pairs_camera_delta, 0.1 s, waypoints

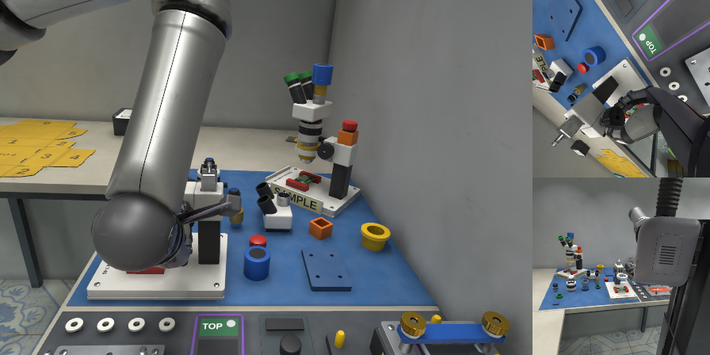R -123 62 509, -8 -42 90, -7 91 42, 30, tips 13 18 104, 20 61 105, 5 62 105, -8 36 46. Base. Camera 413, 7 -91 -42

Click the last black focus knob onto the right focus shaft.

position x=-1 y=-4 z=+7 rotation rx=-0.1 ry=+0.0 rz=-0.1 grip=-14 thumb thumb_x=+2 thumb_y=+19 thumb_z=-5 index index_x=-1 index_y=-9 index_z=-2 middle middle_x=+1 middle_y=-10 middle_z=-3 ring ring_x=+0 ring_y=-1 ring_z=+1 | base forward=+0 left=+0 turn_left=+0.0
